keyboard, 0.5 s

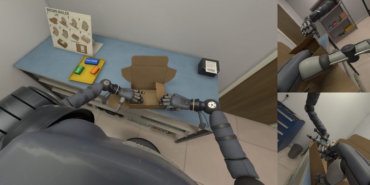R 151 581 240, -52 84 16, -80 -54 24, 47, tips 15 15 124, 21 78 125, 5 76 126, -12 77 120, -27 81 109. L -33 672 309, 41 91 -9, -88 42 22, 84, tips 122 -2 32, 20 -97 126, 4 -104 125, -12 -99 122, -40 -123 85. Base. Head 26 60. Camera 1465, 0 86 50, 100 0 0

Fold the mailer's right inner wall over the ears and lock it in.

R> a4 f21 w3 k5 q2 l18 z3 middle -1 2 -1 ring 0 1 1 L> x2 index -2 -8 -2
